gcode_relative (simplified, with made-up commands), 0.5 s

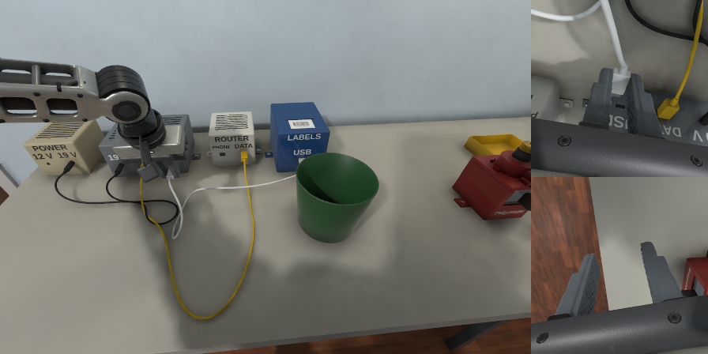R 380 -300 963, 0 0 -100, 90 45 0, 41. L 474 303 863, 32 10 -94, -30 95 0, 15. Base. Head 12 41. Camera 123 18 1197, 74 16 -65, 21 -98 0

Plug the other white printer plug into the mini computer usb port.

T2 G91 G1 X10.9 Y7.4 Z-11.0 A0.0 B0.0 C0.0 S0.0
